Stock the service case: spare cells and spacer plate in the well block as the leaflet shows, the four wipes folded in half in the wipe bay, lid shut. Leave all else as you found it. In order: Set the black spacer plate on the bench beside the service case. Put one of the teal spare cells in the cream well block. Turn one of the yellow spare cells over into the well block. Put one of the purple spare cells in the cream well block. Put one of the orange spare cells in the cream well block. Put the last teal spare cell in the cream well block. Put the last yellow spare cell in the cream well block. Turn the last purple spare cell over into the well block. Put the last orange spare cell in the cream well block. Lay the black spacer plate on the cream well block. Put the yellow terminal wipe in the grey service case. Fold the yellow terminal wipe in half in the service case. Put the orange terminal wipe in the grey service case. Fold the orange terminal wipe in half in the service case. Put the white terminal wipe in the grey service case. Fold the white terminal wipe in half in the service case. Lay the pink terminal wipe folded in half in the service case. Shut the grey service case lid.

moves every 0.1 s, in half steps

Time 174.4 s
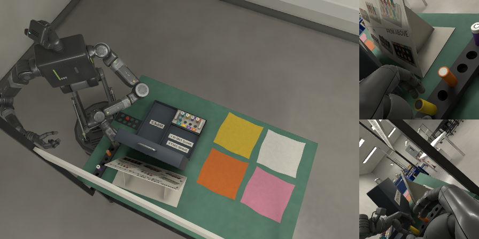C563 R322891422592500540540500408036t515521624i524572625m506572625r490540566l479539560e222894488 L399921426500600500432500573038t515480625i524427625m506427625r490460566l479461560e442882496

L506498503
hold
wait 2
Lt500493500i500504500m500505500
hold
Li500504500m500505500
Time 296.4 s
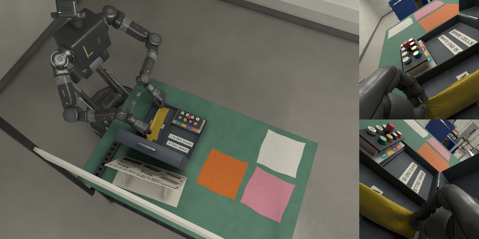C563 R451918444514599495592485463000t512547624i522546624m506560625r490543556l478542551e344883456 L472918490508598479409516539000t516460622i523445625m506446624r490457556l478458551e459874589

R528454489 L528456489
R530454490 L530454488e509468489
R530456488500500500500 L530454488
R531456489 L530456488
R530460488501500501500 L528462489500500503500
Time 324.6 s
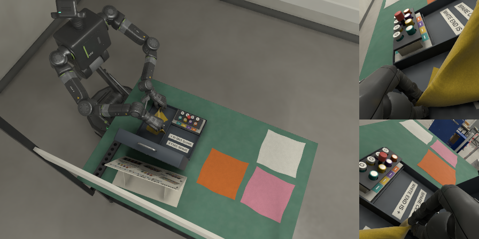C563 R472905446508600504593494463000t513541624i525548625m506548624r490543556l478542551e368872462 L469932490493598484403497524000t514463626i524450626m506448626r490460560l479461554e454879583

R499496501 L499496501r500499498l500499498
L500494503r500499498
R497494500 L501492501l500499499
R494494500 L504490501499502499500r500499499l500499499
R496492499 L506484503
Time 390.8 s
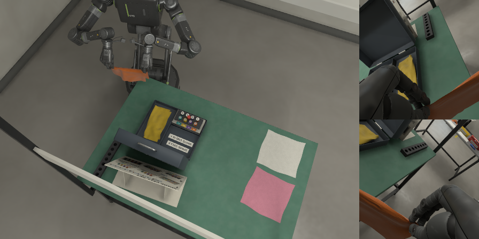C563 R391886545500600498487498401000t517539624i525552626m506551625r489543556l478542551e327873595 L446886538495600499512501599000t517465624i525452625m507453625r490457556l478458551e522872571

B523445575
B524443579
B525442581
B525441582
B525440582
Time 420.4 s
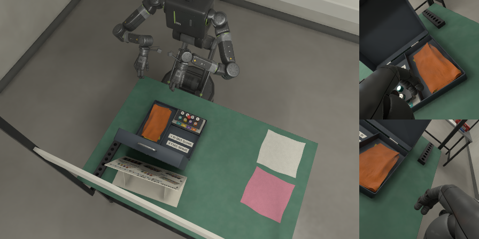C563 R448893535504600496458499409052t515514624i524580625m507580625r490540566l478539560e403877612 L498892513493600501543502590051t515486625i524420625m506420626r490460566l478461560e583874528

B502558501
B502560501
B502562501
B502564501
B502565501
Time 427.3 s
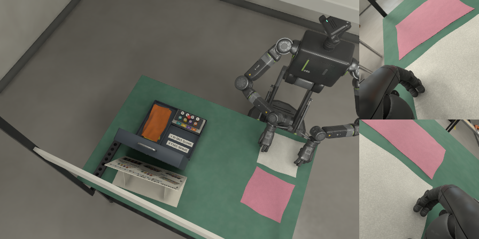C563 R640934425502600498459499409042t515517624i524573625m507574625r490540566l478539560e606892515 L688934403496600500541502591043t514485625i524427625m507426626r490460566l478461560e779889439

Rt500498500i499489500m500488500 Lt501501500i500511500m500512500
R499504499t501510498i499497499m500497499r500500499l501500499 Lt501489498i499503499m500504498r500500499l501500499
Rt502521496i499494498m499495497r500500497l501500497 Lt502477496i499506498m499508497r500500497l501500497
Rt503531493i499492497m499492496 Lt503468493i498509497m499510495
Ri499491498r500500497l501500497 Lt503472493r500500497
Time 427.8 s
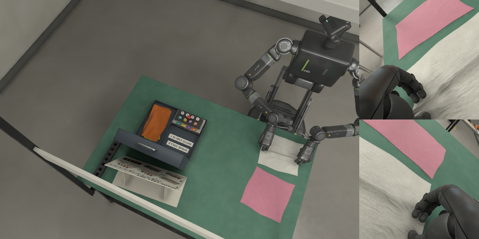C563 R640935425502600498459499409012t516534622i523561623m506561623r490540564l479539557e607892515 L688934403496600500541502591014t516468622i523439624m506439623r490460564l479461557e779889439

Rt501516495i499492498m500492498r500500497l501500497 Lt501482494i499509497m500508497r500500497l501500498
Rt498486505i501504503m501503504r500500503l500500503 Li500508498m500507499l501499498
Rt499494503i500503501m500502502r500500503l500500503 Lr500500497l501499498
Rt500505499i500497499m500497499r500501500l500501501 Lt501490496i499508498m500507498r500500497l500500498
Rt501514495i499494498m500494497r500500497l500500497 Lt500491497m500506498l500500498
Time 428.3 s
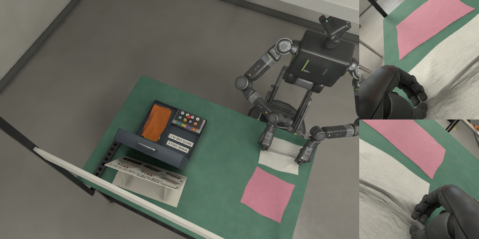C563 R640935424502600497459498409005t516538622i523559624m506558623r490540565l479539558e607892515 L688934403496600500541502591000t517459620i523443623m506444623r490460560l479460554e779889439

Rt500508498i500496499m500496499r500500497l501500497 Lt499496499i499506499m500505499r500499497l500500498
Rt500502499i500498500r500500497l501500498 Lt499497500i500505500m500504500l500499498
Rt500502500r500500497l501501498
Rl500500498 Lr500499499l500499499
Rm500499500r500501497l500500498 Li499505499m499504499r500499499l500499499
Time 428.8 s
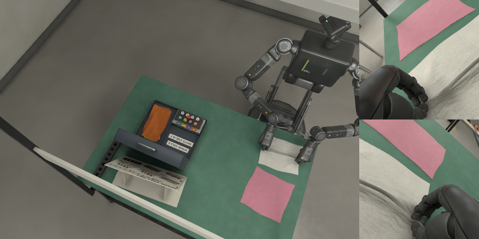C563 R640935424502600497459498409000t516542621i523556624m506556623r490540560l479540554e607892515 L688934403496600499541502591000t517460621i523445625m507445624r490459557l478459551e779889439

Rl500500498
Rm500498500r500501498l500501498 Lr499499499
Ri500498500r500501498 Lt499496499r499499499
Rl500501499
R501498501r499501499l500501499
R501496501r499501499 L503504506m500504499r500499500
R501494501i500498499 L503500506
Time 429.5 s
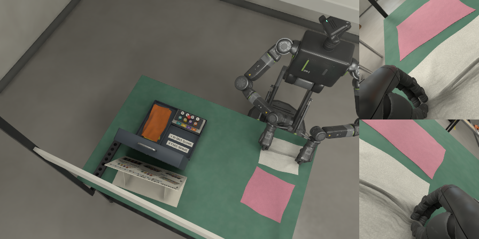C563 R640935424502600497459498409000t516542622i523556624m506555623r490542556l478541551e606892515 L688934403496600499541502591000t517460622i523445625m506446624r490457556l478458551e779889439

R500492503r500501499 L503498506
R499488501 L501494504t499495499
R499486501 L501490504
R501484501i499498500 L500486503i500505498
R501484501 L501484501m500504498
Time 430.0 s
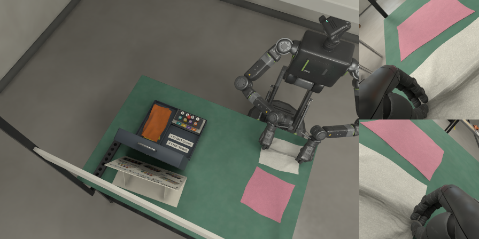C563 R640932425502600497459498409000t516542622i523556624m506555623r490543556l478541551e606891515 L688932403496600500541502591000t517461623i523446625m506446625r490457556l478458551e779888439

R501484501 L501484501
R501488501t500504499 L501486501i499504499
R499490501 L500490500
Rm500498499 L500494500t500494498
Ri500497499 Lt500493498m500504498
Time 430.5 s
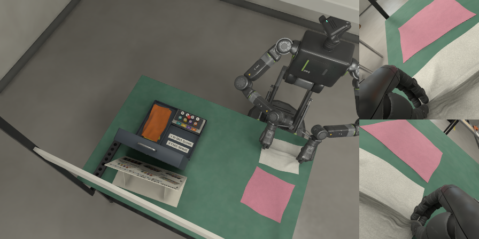C563 R640929424502600497459498409000t516542622i523556624m506555623r490543556l478541551e606890515 L688930403496600500541502591000t517461623i523447625m506447624r490457556l478458551e779887438

R501498501 L500496503
hold
Li499504498m500505498
hold
Rt500504499
R500496503 L501496501
R500492503 L501492501
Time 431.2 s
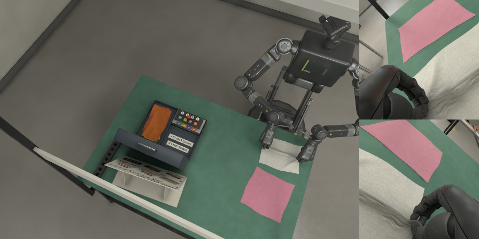C563 R640929424502600497459498409000t516542622i523556624m506555623r490543556l478541551e606890514 L688929403496600500541502591000t517461623i523450623m507447624r490457556l478458551e779887438

R500484503 L501484501i500502500
R501478501 L501478501
R500474500 L501474501
R500472503e492486491 L501472501t499493498
R500468503 L501468501m499505498e497484489
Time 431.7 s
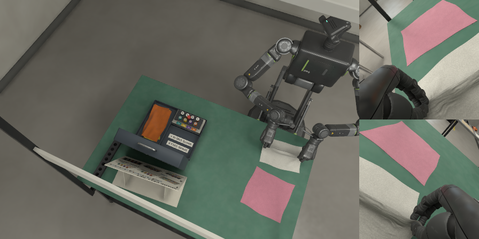C563 R640924425502600497459498409000t516542622i523556624m506555623r490543556l478541551e604888513 L688924403496600500541502591000t517460623i523450624m507447624r490457556l478458551e779885437

R499464501 L501464501e499480487
R499460501 L500460500
R500460503 L501460501i499502500
R500462503 L501462501
R501466501 L501468501t500493498i499503499
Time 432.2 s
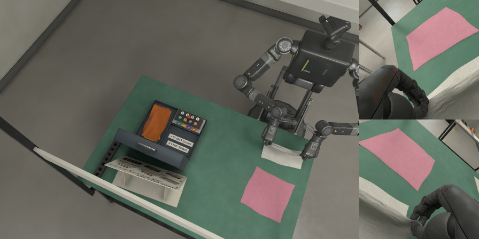C563 R640914425502600497459498409000t516542622i523556624m506555623r490543556l478541551e603885511 L688914403496600500541502591000t517460623i523450625m506447625r490457556l478458551e778881434

R500476500 L500476500m500506498
R500486500 L501484501
R500492503 Lt500492497
Li500503499m499506497
hold
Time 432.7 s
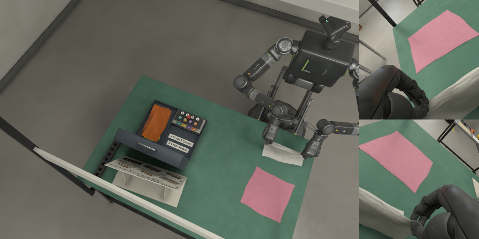C563 R640911425502600497459498409000t516542622i523556624m506555623r490543556l478541551e603883510 L689911403496600500541502591000t517460623i523451624m507448625r490457556l478458551e778880433

hold
hold
hold
hold
hold
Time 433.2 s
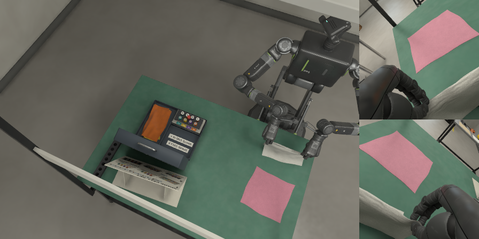C563 R640911425502600497459498409000t516542622i523556624m506555623r490543556l478541551e603883510 L689911403496600500541502591000t517460623i523451625m506448625r490457556l478458551e778880434

hold
hold
hold
hold
hold
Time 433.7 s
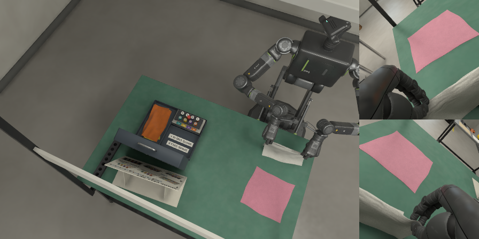C563 R640911425502600497459498409000t516542622i523556624m506555623r490543556l478541551e603883510 L689911403496600500541502591000t517460623i523451625m506448625r490457556l478458551e778880434

hold
hold
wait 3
R501494501 L501494501
R501488501 L501488501
R500480503 L501480501
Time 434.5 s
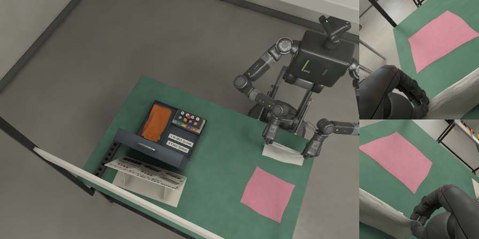C563 R640909425502600497459498409000t516542622i523556624m506555623r490543556l478541551e603883510 L689909403496600500541502591000t517460623i523451625m506448625r490457556l478458551e778880433

R501474504501500501500 L501474504
R503468509 L503466509
R503462511 L504462510
R504460518 L505460517
R505460526 L507460524501500501500
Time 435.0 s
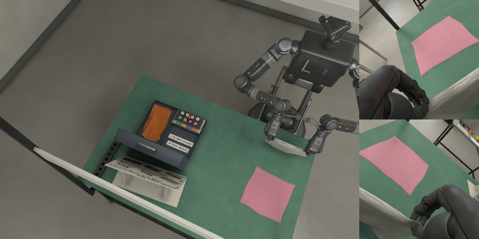C563 R641901427501600498459499409000t516542622i523556624m506555623r490543556l478541551e602880508 L689901405496600500541502591000t517460623i523451625m506448625r490457556l478458551e777877432

R505460531 L507460530
R505460537 L507460535
R507460538e487482501 L507460538
R507462535 L508462537e496482490
R507466533 L507466533
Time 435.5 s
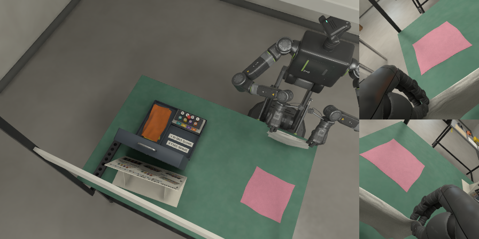C563 R642890437501600498459498409000t516542622i523556624m506555623r490543556l478541551e599876508 L691890415495600500541502591000t517460623i523451625m506448625r490457556l478458551e777873430

R505472528 L507470527
R504480521e494486500 L504480518
R503486514e492482500 L501486513
L501492507
hold
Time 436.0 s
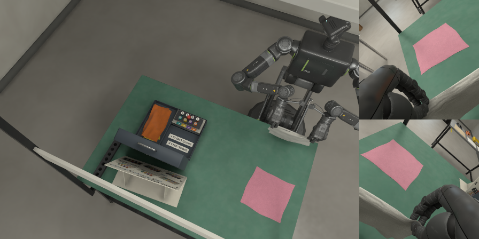C563 R643886441501600498459499409000t516542622i523556624m506555623r490543556l478541551e597873509 L692886419495600501541501591000t517460623i523451625m506448625r490457556l478458551e775872429

hold
hold
hold
hold
hold
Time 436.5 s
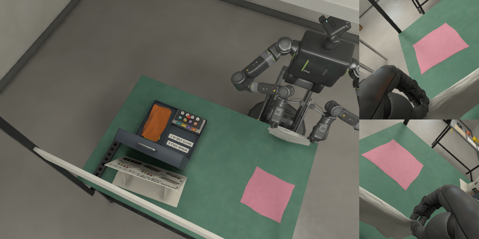C563 R643886441501600498459499409000t516542622i523556624m506555623r490543556l478541551e597873509 L692886419495600501541501591000t517460623i523451625m506448625r490457556l478458551e775872429

hold
hold
hold
hold
hold
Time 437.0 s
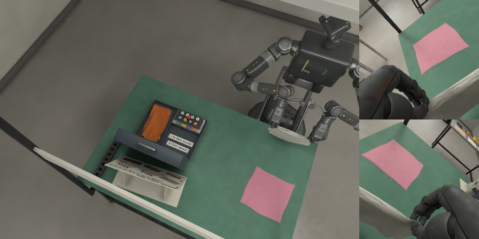C563 R643886441501600498459499409000t516542622i523556624m506555623r490543556l478541551e597873509 L692886419495600501541501591000t517460623i523451625m506448625r490457556l478458551e775872429

hold
hold
hold
hold
hold
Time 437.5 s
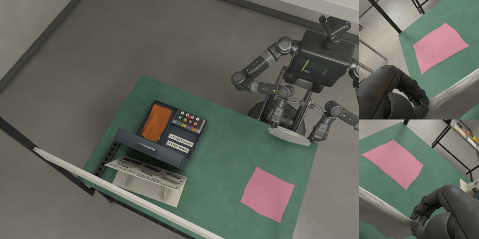C563 R643886441501600498459499409000t516542622i523556624m506555623r490543556l478541551e597873509 L692886419495600501541501591000t517460623i523451625m506448625r490457556l478458551e775872429

hold
hold
hold
hold
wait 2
B500498500
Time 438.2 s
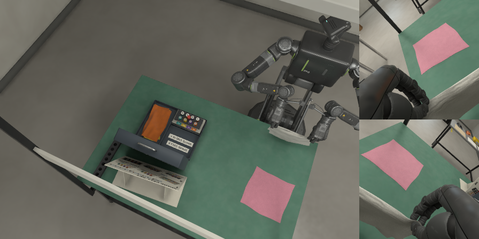C563 R643886441501600498459499409000t516542622i523556624m506555623r490543556l478541551e597873509 L692886419495600501541501591000t517460623i523451625m506448625r490457556l478458551e775872429

B500495500
B500491499
B500487499
B500483499
B500479499
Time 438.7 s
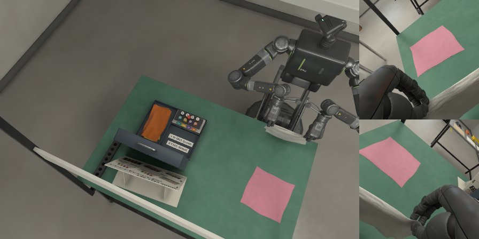C563 R637886443501600498459499409000t516542622i523556624m506555623r490543556l478541551e592873511 L686886421495600501541501591000t517460623i523451625m506448625r490457556l478458551e770872431

B500475499
B500471499
B500467498
B500464497
B500461498
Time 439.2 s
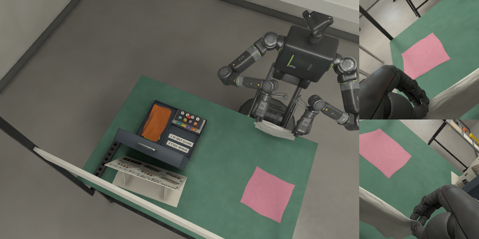C563 R620886451501600498458499409000t516542622i523556624m506555623r490543556l478541551e577873519 L669886429495600501542501591000t517460623i523451625m506448625r490457556l478458551e754872437

B500458498
B500454497
B500451497
B500448497
B500446497
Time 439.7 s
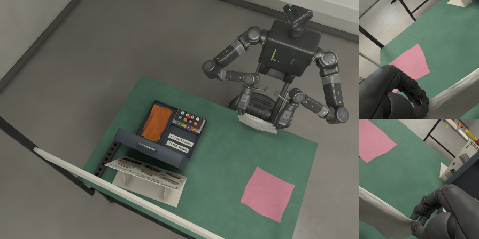C563 R595886463501600498457499410000t516542622i523556624m506555623r490543556l478541551e553873531 L643886440495600501543501590000t517460623i523451625m506448625r490457556l478458551e730872448

B500443497
B500441497
B500440497
B500437496
B500435496
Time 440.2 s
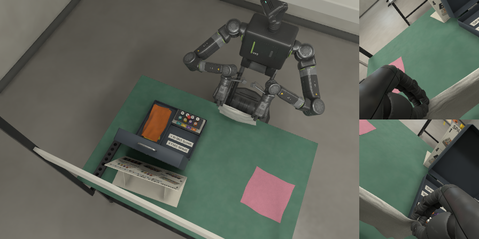C563 R564886479501600498456499410000t516542622i523556624m506555623r490543556l478541551e523873546 L612886455495600501544501590000t517460623i523451625m506448625r490457556l478458551e699872461

B500433496
B500432497
B500431496
B500431496
B500431496
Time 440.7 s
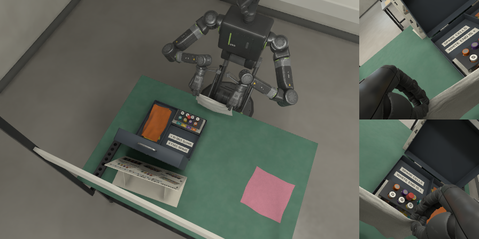C563 R528886497501600498455499411000t516542622i523556624m506555623r490543556l478541551e489873565 L576886473496600501545501589000t517460623i523451625m506448625r490457556l478458551e663872477

B500430496
B499429496
B499430496
B500430496
B500430496
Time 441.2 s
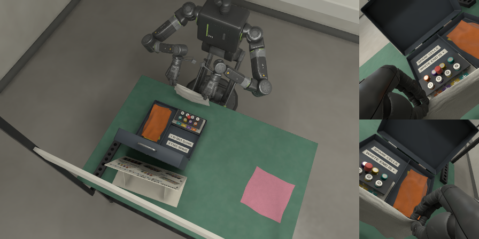C563 R496886514501600498454499411000t516542622i523556624m506555623r490543556l478541551e454873585 L543886489495600501547501588000t517460623i523451625m506448625r490457556l478458551e627872494

B500432496
B500432496
B500434497
B500436497
B500437496
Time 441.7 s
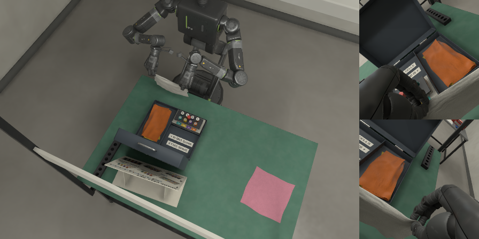C563 R462886533501600498452499412000t516542622i523556624m506555623r490543556l478541551e421873604 L509886507496600501548501588000t517460623i523451625m506448625r490457556l478458551e593872511

B500439496
B500441497
B500443497
B500446497
B500449497
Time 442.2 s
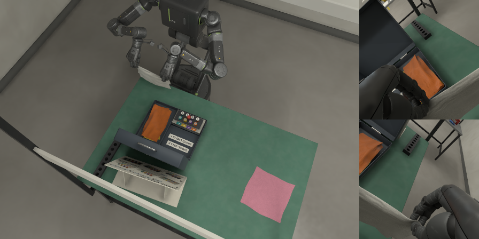C563 R430886551501600498451499413000t516542622i523556624m506555623r490543556l478541551e393873621 L477886524496600501549501587000t517460623i523451625m506448625r490457556l478458551e563872525

B500452497
B500455497
B500458498
B500461498
B500465498
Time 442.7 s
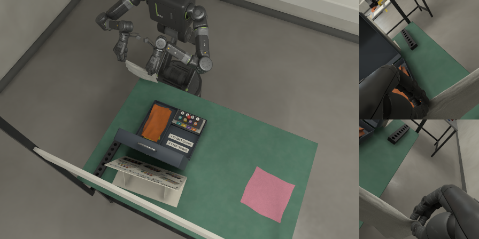C563 R408886563501600498450499413000t516542622i523556624m506555623r490543556l478541551e372873634 L455886536496600501550501587000t517460623i523451625m506448625r490457556l478458551e541872537

B500469498
B500472499
B500475499
B500479499
B500484499
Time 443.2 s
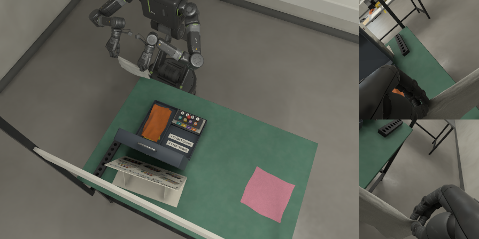C563 R396886570501600498450499413000t516542622i523556624m506555623r490543556l478541551e359873642 L442886543496600501550501586000t517460623i523451625m506448625r490457556l478458551e527872544

B500488499
B500492499
B500496500
B501498502
B502495507
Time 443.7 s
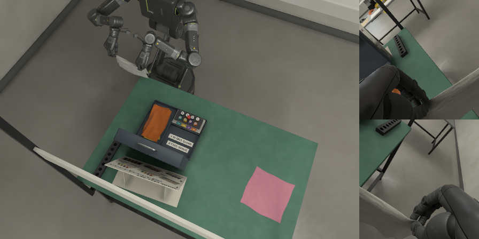C563 R394886571501600498450499413000t516542622i523556624m506555623r490543556l478541551e355873644 L440886545495600501550501587000t517460623i523451625m506448625r490457556l478458551e524872546

B503490513
R497498503 B505484521
B508479528
B510474535
B511470542
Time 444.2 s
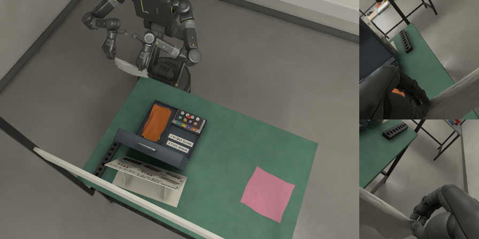C563 R391886566501600498459499409000t516542622i523556624m506555623r490543556l478541551e346873635 L440886544495600501541501591000t517460623i523451625m506448625r490457556l478458551e523872553

B513466548
B515462553
Rm500497500 B517458559
B519455564
Rm500497499 B520452568
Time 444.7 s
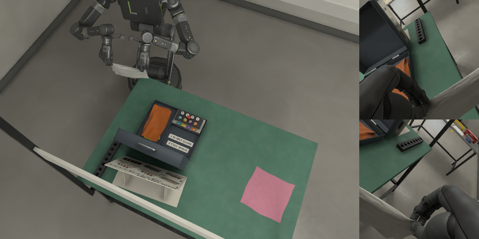C563 R389886554501600498478499402000t516542622i523556624m506554624r490543556l478541551e330873611 L441886542495600500522501597000t517460623i523451625m506448625r490457556l478458551e521872568

Rt500505498i499496499 B521448572
B522447575
B524445578
B524444580
B524442581
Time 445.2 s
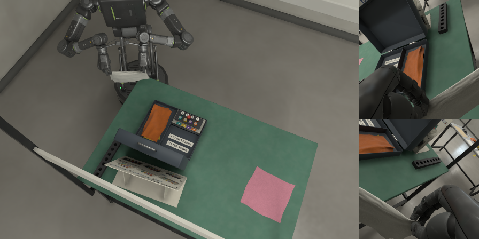C563 R389886533502600499510499401000t516542622i523555625m506554624r490543556l478541551e316873573 L443886539496600498490501599000t517459623i523451624m506448625r490457556l478458551e511872587

B525442582
B525442582
B525442582
B524443581
B524444579
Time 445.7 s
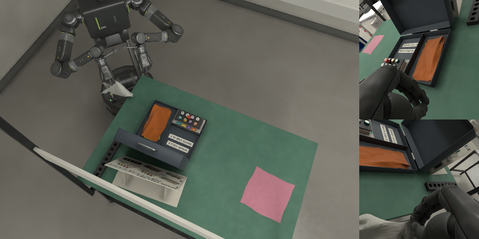C563 R396886515502600500541499409000t516542622i523555625m506554624r490543556l478541551e314873530 L445886537497600497460501591000t516458623i524450625m506451624r490457556l478458551e495872604

B523445577
B522447574
B521450571
Lt500497499i499502499m500501499r500499499l500499499 B519454565
Lt500501500i499500500m500499500r500500501l500500501 B517456561
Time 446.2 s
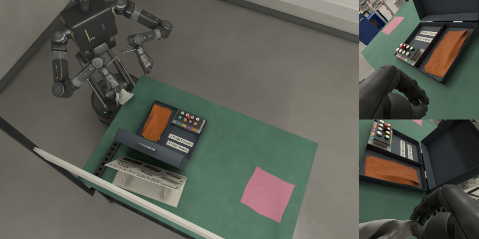C563 R406886501502600500564499423000t516542622i523555625m506554624r490543556l478541551e324873493 L448886535498600496436501577000t516459623i523450625m506451624r490456556l478458550e477872614

Lr500501502l501501502 B516460557
Li500501500r500502503l501502503 B514464551
Lt500499500r500501503l501501503 B512468545
Lr500501502 B511472539
B509477532
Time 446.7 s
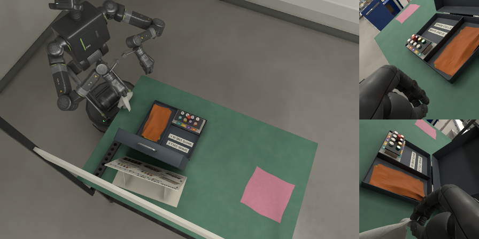C563 R415886494502600501576499436000t516542622i523555625m506554624r490543556l478541551e336873470 L450886535498600496424501565000t515460623i524450625m506450624r490458560l478459554e464872618

B507482525
Lr500500501 B505487518
B503492511
hold
hold
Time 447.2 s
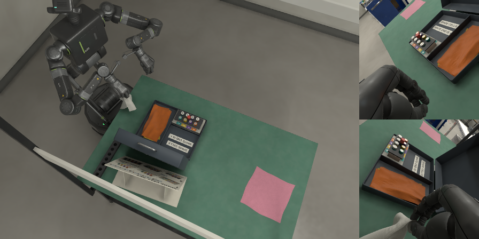C563 R418886492502600501579499439000t516542622i523555625m506554624r490543556l478541551e341873463 L450886535498600496421501561000t515460623i524450625m506450624r490459560l478459554e460872619

hold
hold
hold
hold
hold
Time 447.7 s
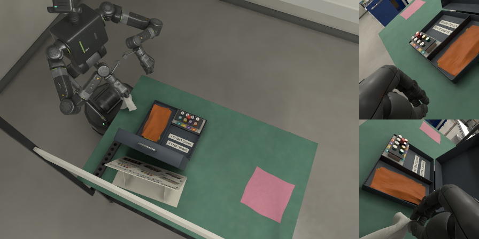C563 R418886492502600501579499439000t516542622i523555625m506554624r490543556l478541551e341873464 L450886535498600496421501561000t515460623i524450625m506450624r490459561l478459555e460872618

hold
hold
hold
hold
hold
hold
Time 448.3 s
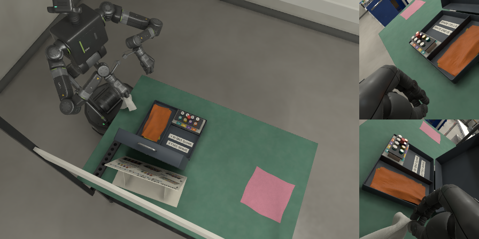C563 R418886492502600501579499439000t516542622i523555625m506554624r490543556l478541551e341873464 L450886535498600496421501561000t515460623i524450625m506450624r490459561l478459555e460872618

hold
hold
hold
hold
R499494504 L500500511497502503500
R499488504499498499500e501482493 L501502524494504503500t500506501i501493501m501493502r500501501l500501501
